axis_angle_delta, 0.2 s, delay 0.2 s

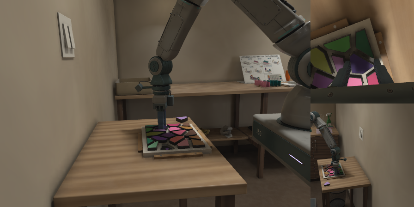R 476 -216 30, 0 1 -100, -18 -98 -1, 47. Base. Camera 494 641 288, 1 -98 -20, -100 0 -3

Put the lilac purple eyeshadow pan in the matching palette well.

position: -0.1 0.0 0.4; gripper: 6.2
base: 0.0 0.0 0.0
